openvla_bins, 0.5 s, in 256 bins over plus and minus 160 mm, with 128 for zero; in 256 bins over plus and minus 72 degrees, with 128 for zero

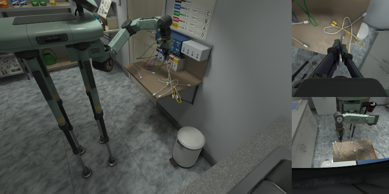R 152 -280 1066, 16 68 71, 75 39 -54, 2. Base. Camera 1495, 2 -78 -63

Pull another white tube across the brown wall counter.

144 69 95 132 136 130 0 128 128 128
